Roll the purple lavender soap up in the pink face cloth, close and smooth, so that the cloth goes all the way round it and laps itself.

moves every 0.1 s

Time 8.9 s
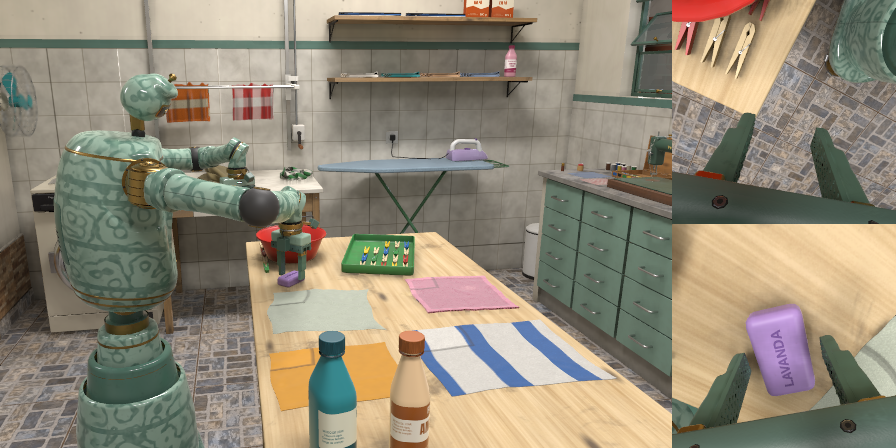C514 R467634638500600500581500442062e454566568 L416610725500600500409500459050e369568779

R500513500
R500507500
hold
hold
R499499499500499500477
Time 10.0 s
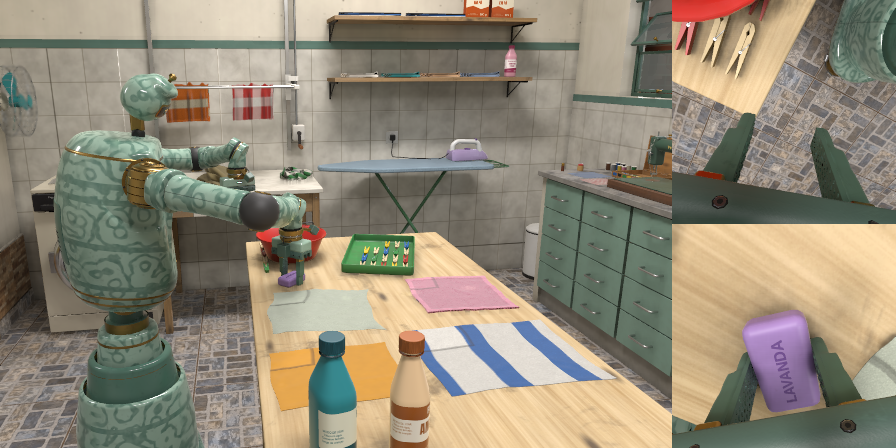C514 R467637638500600500582500442045e454568568 L416610725500600500409500459050e369568779

hold
R499492500500499500500
R499483500500497500500
R500469500501496500500
R500457501500494500500
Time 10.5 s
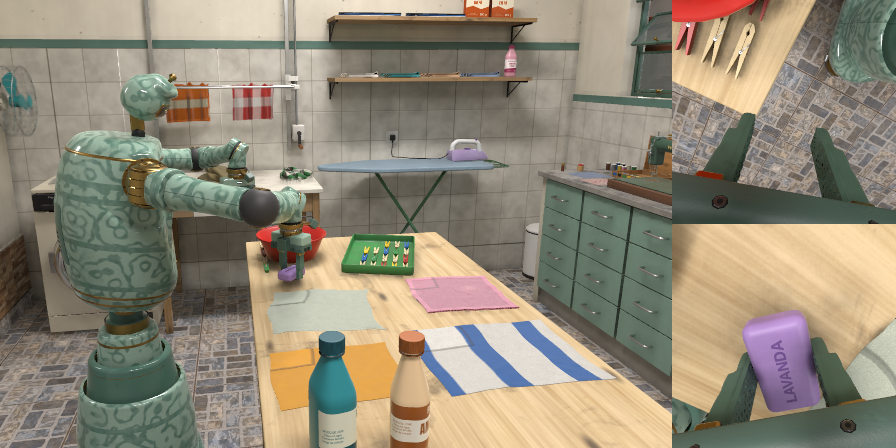C514 R467631638500600500583500445045e454565567 L416610725500600500409500459050e369568779

R499453503500493500500
R497456506500491500500
R494464513500489500500
R491472521499486500500
R487483530499484500500
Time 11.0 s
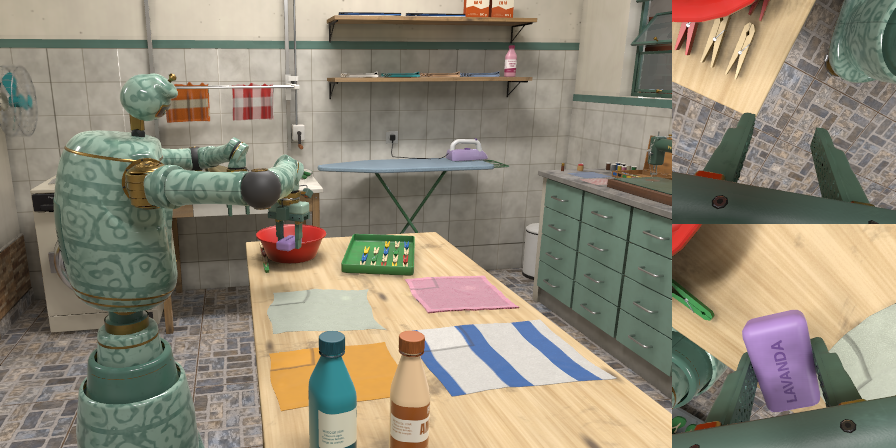C514 R464610643500600500592500461045e455554571 L416610725500600500409500459050e369568779

R484491537500482500500
R483497541501481500500
R482499543501480500500
R481499543500479500500
R481499543500479500500
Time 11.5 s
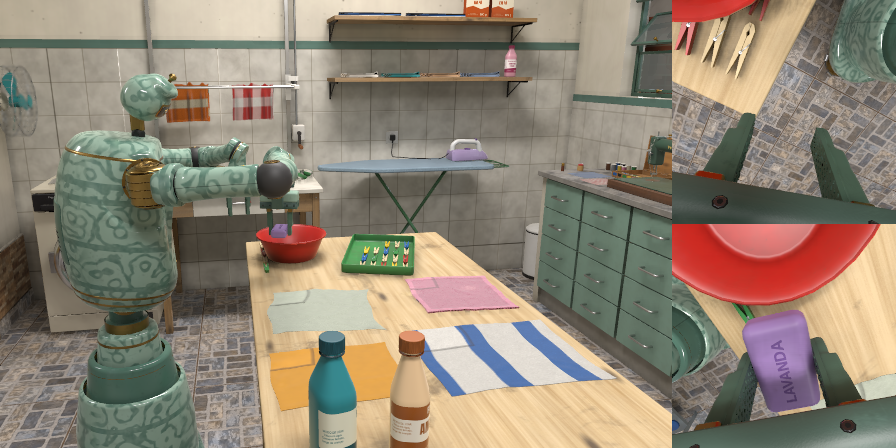C514 R456608665500600500600500496045e460553593 L416610725500600500409500459050e369568779

R481499543501479500500
R481500543501480500500
R481500543501480500500
R483499540501482500500
R487499530501486500500
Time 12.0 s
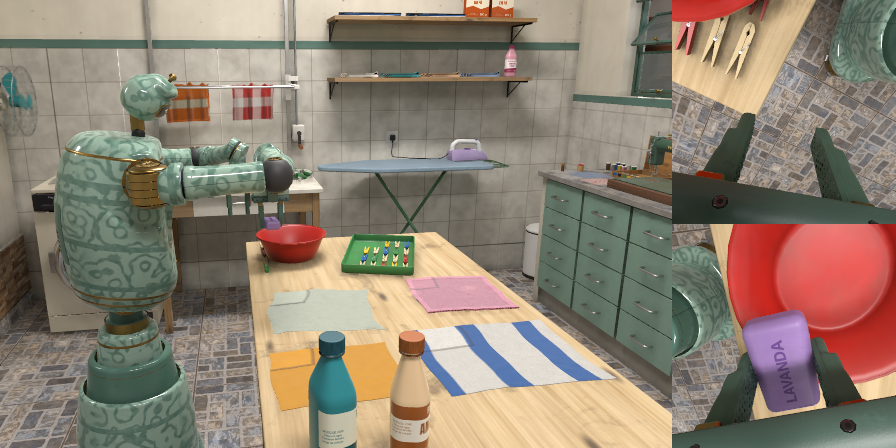C514 R447608687500600500595500532045e459555616 L416610725500600500409500459050e369568779

R491499519501491500500
R496499509501495500500
hold
hold
R500500499
hold
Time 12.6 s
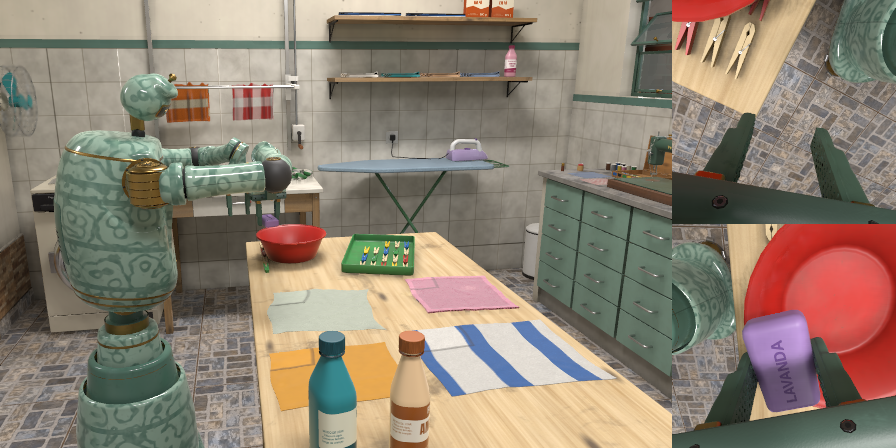C514 R444608693500600501591500541045e458556621 L416610725500600500409500459050e369568779

B500502498
B500505495
B500508492
B500511489
B501515485
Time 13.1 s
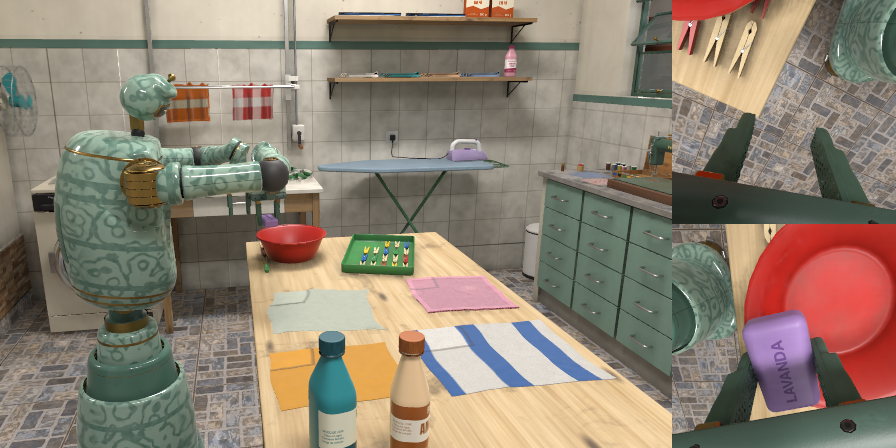C514 R444608693500600501592500538045e456556621 L416610727500600500408500462050e371568781

B501519481
B501522478
B501525475
B501528472
B501531470
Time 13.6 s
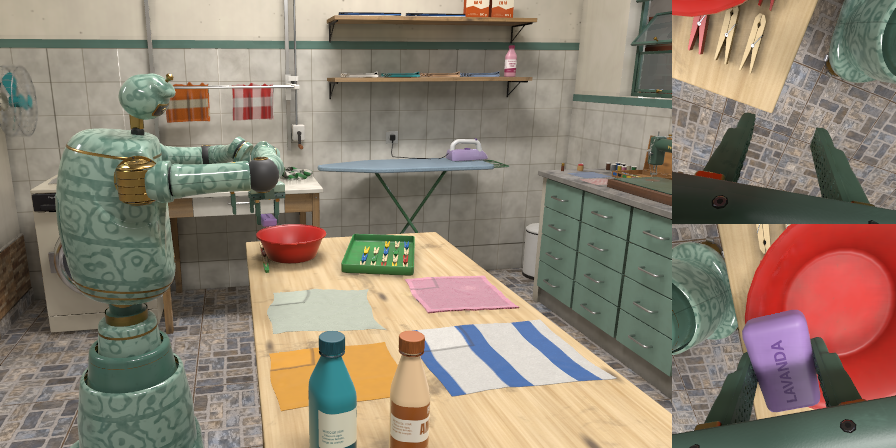C514 R443608696500600501596500530045e449556623 L419610732500600500405500470050e378568789

B502534466
B503537463
B503540460
B502543457
B502545455
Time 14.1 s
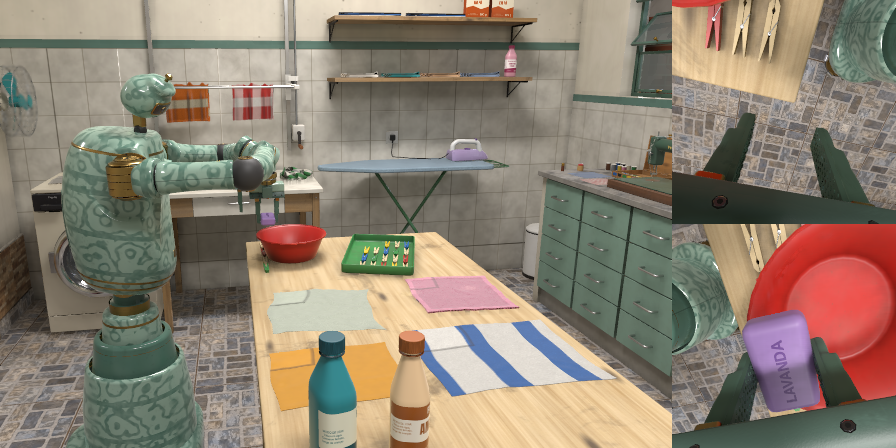C514 R443608700500600501599500515045e438556627 L423610739500600500401500484050e391568802

B503548453
B504551450
R500500501499500500500 B504553447
B504554446
B504556444
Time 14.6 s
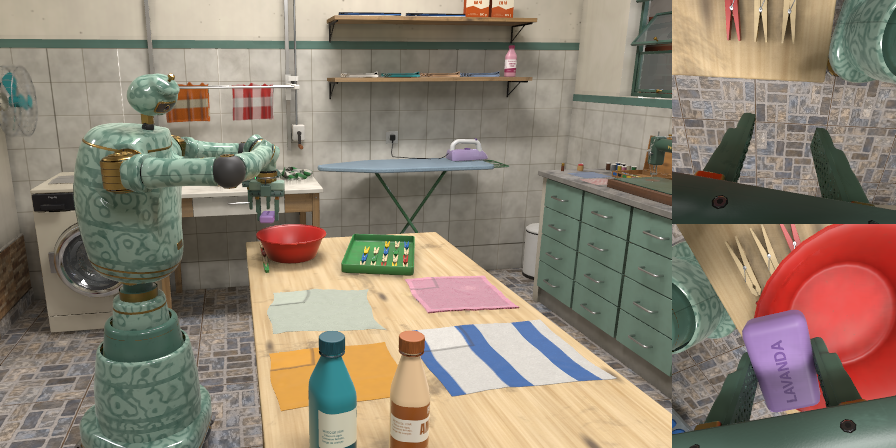C514 R443608707500600500600500496045e425556636 L431609748500600500400500503050e411568816

B504558442
B504560441
B505561439
B505563437
R500499500 B505563436
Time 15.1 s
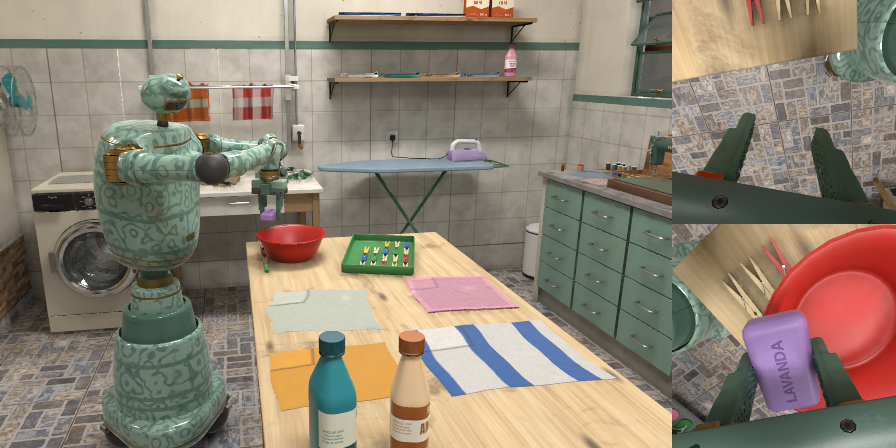C514 R445608713500600500597500474045e411556648 L443610757500600500403500525050e437568827

B505565435
B505565435
B506567434
B506567434
B505567434
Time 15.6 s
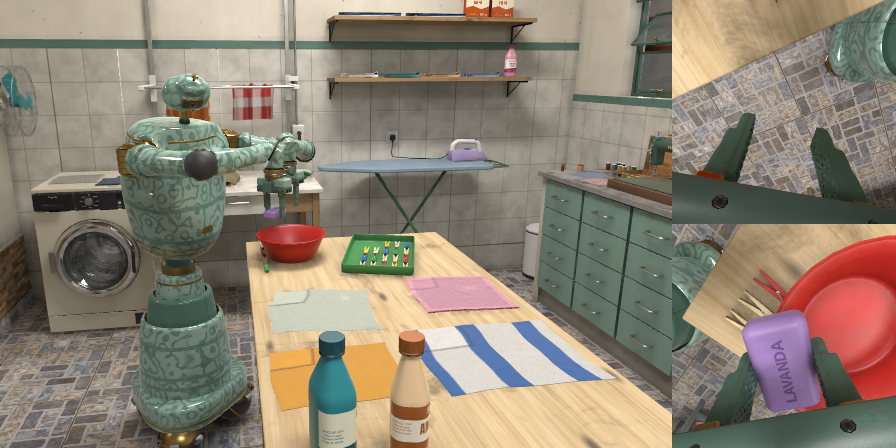C514 R448608720500600500588500452045e400556665 L457610763500600500412500548050e468568832

B505566434
B506567433
B506567433
B505566434
B505565435
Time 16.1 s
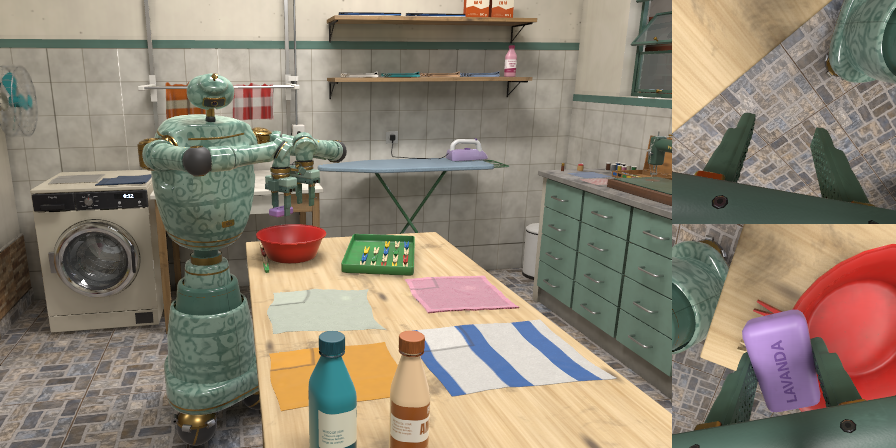C514 R453608726500600500573500432045e393556684 L472610765500600500427500568050e500568830

B505564436
B505564436
B505563437
B505562438
B505559441
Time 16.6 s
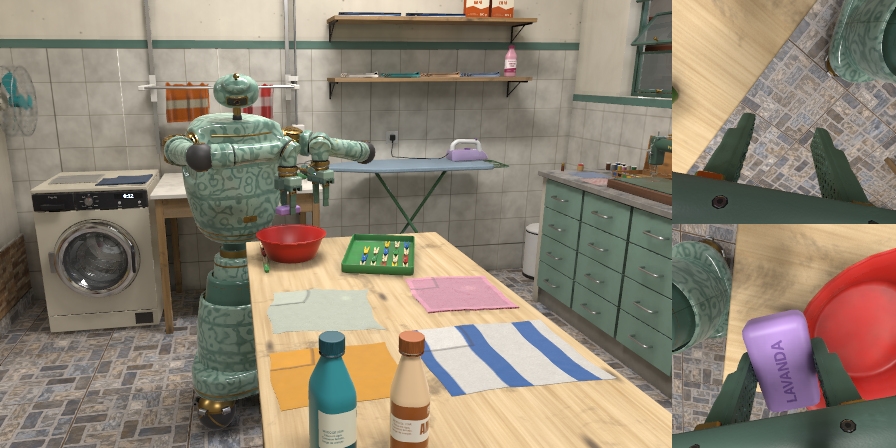C514 R459608730500600500556500417045e391556703 L486610764500600500444500583050e528568820

B505558442
B504556444
B504555446
B503553448
B503550450
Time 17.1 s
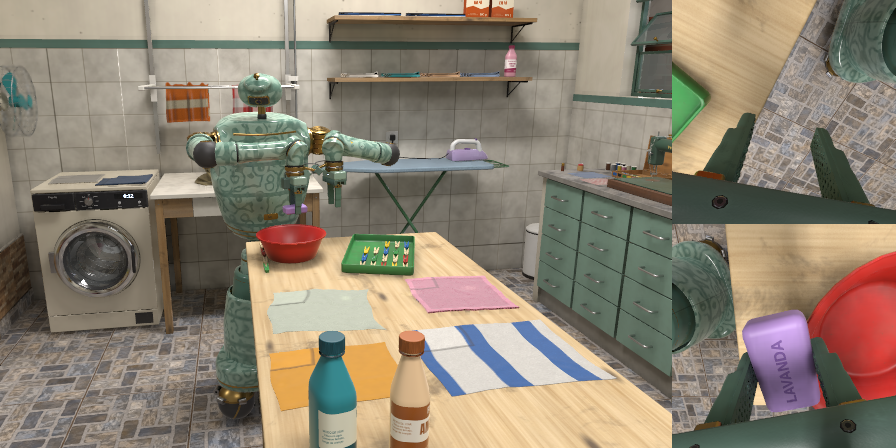C514 R465608733500600500538500407045e393556720 L498610760500600500462500592050e551568807

B503548452
B503545455
B503542458
B502540460
B502537463
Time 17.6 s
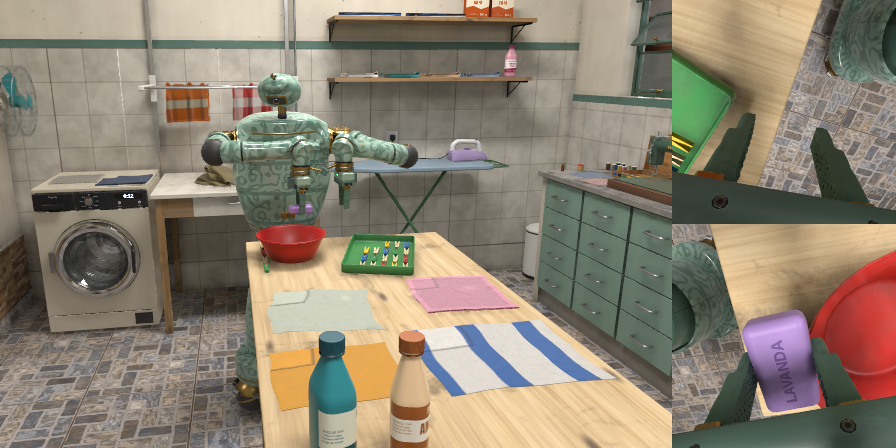C514 R470608733500600500522500403045e397556733 L507610755500600500477500597050e567568792

B502534466
B502531469
B501528472
B501525475
B501522479
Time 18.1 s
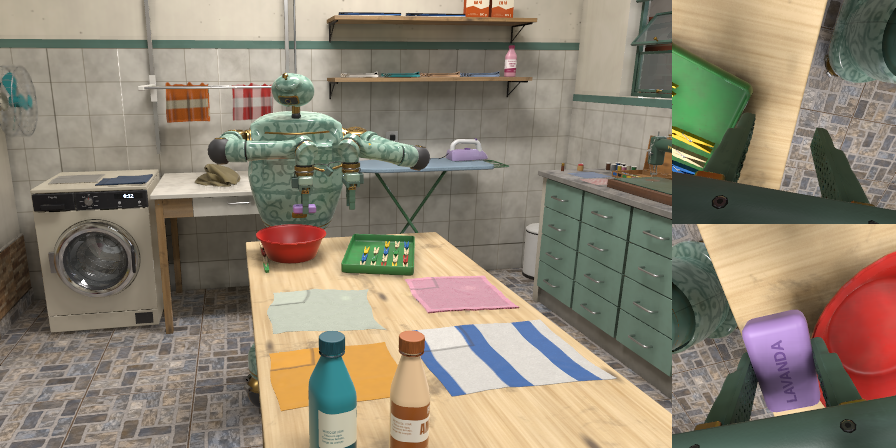C514 R473608734500600500512500401045e400556741 L512610752500600500487500599050e577568782

B501519482
B500515485
B500511488
B500508492
B500505496
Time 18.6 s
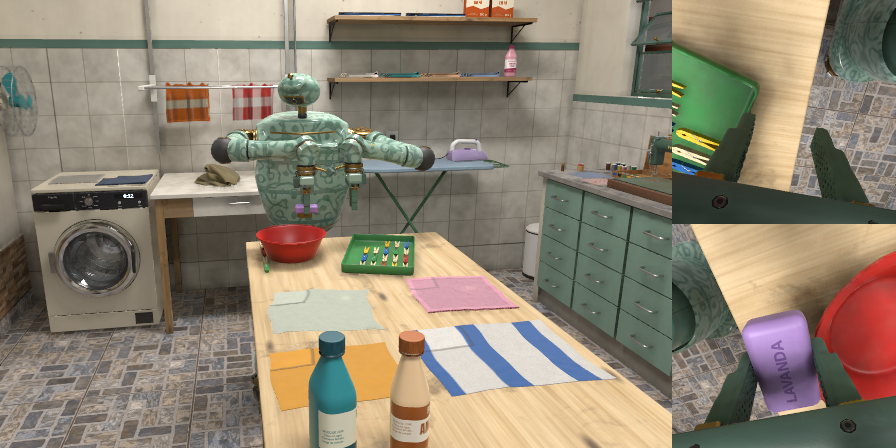C514 R474608734500600500508500400045e403556745 L515610750500600500492500600050e581568776

hold
hold
hold
hold
hold
hold
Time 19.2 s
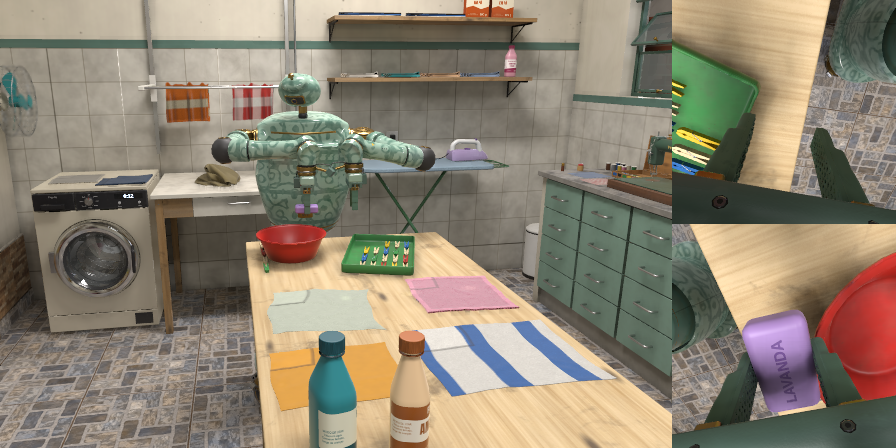C514 R475608734500600500508500400045e403556745 L515610750500600500492500600050e581568776

B500501500
B500504499
B500507499
B500511498
B500514498
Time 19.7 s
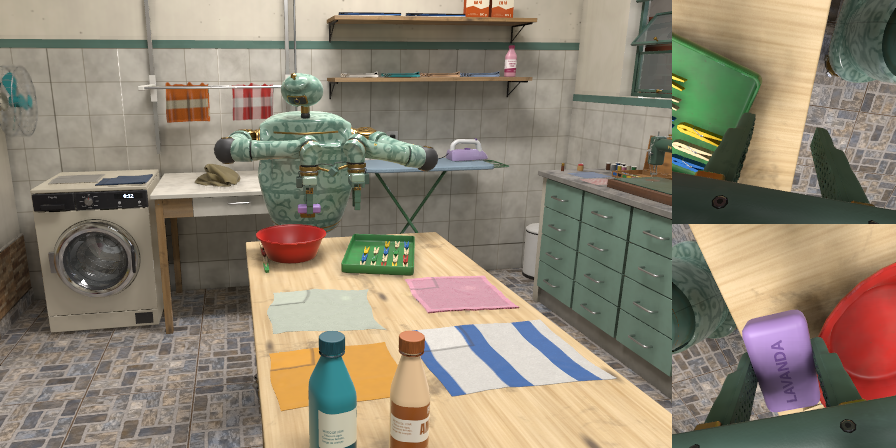C514 R477608734500600500507500400045e405556746 L518610750500600500492500600050e583568776

B500518498
B500521497
B500524496
B500527496
B500530496
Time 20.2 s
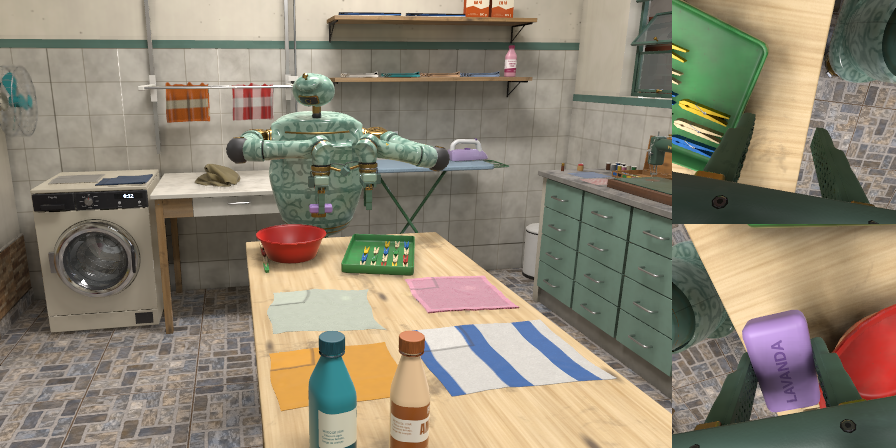C514 R488608735500600500506500400045e416556747 L529610750500600500494500600050e594568775

B500533495
B500536495
B501539495
B501542494
B500544494
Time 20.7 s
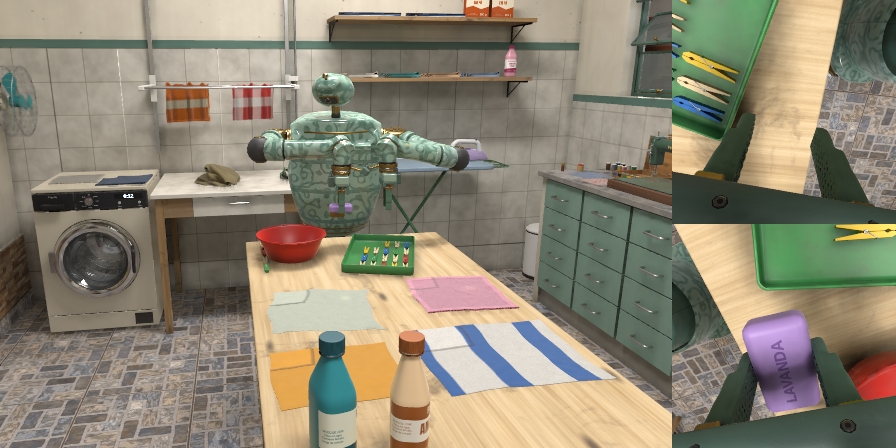C514 R506608736500600500504500400045e433556749 L547610750500600500496500600050e612568774

B500547493
B500549493
B500552493
B500553493
B501555492
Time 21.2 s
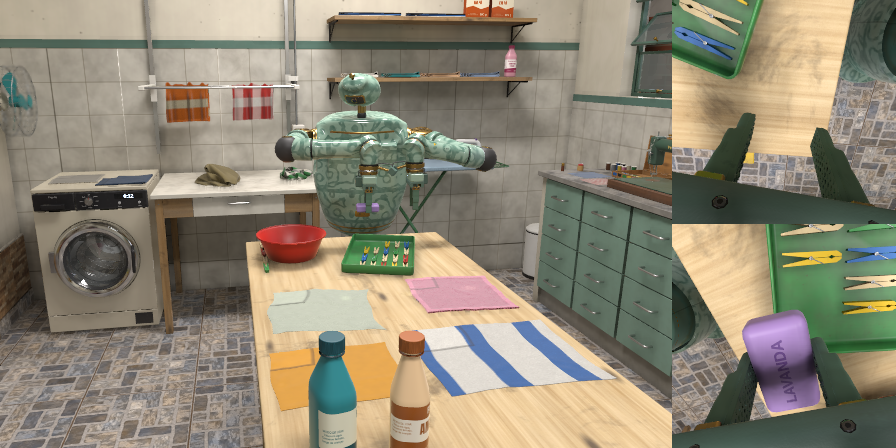C514 R531608736500600500501500400045e457556752 L572610750500600500498500600050e637568772

B501557492
B501559492
B500560491
B500562491
B501563491
